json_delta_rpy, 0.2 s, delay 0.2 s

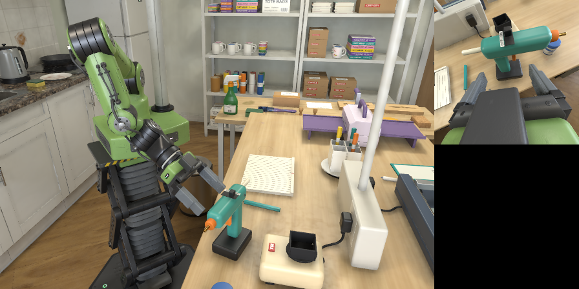R 500 31 987, 71 39 -58, 48 -88 0, 94. Camera 1068 -297 1449, -77 47 -43, 53 85 -1

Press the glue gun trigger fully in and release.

{"arm": {"position": {"x": -17.0, "y": -8.6, "z": 30.1}, "rotation": {"roll": -1.8, "pitch": 3.2, "yaw": -0.3}}}
